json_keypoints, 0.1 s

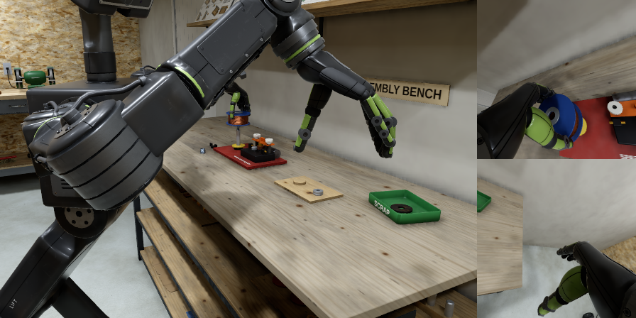R 500 -246 293, 0 0 -100, 100 0 0, 96, tips 15 -12 123, 21 106 124, 4 106 125, -13 107 122, -28 104 102. L 219 780 163, 0 -1 -100, -52 -85 0, 86, tips 16 1 125, 21 -101 125, 4 -97 125, -13 -98 122, -28 -104 102. Base. Camera 428 -825 435, -13 95 -27, 99 13 -1
{"right": {"points": [500.7, -246.4, 413.3, 442.5, -246.4, 293.5, 558.5, -246.5, 293.2], "thumb": [15.0, -12.1, 123.1], "index": [21.1, 105.7, 124.2], "middle": [4.0, 106.3, 125.3], "ring": [-12.5, 106.7, 121.6], "little": [-28.1, 104.4, 102.2]}, "left": {"points": [218.4, 780.3, 283.5, 191.4, 734.6, 163.6, 246.4, 824.7, 163.4], "thumb": [15.7, 1.4, 124.5], "index": [20.9, -101.4, 125.4], "middle": [3.6, -97.0, 125.4], "ring": [-12.6, -97.8, 121.8], "little": [-28.4, -104.1, 101.7]}, "base": [0.0, 0.0, 0.000]}

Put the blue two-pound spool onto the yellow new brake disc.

{"right": {"points": [500.7, -246.8, 413.3, 442.5, -246.7, 293.4, 558.5, -246.7, 293.2], "thumb": [14.9, -12.0, 123.1]}, "left": {"points": [213.3, 782.5, 280.1, 193.6, 739.8, 160.7, 240.9, 817.5, 159.7], "thumb": [17.2, -55.2, 114.4], "index": [18.4, -73.9, 128.6], "middle": [5.3, -77.9, 124.3], "ring": [-10.9, -87.7, 122.7], "little": [-28.3, -104.2, 101.7]}}
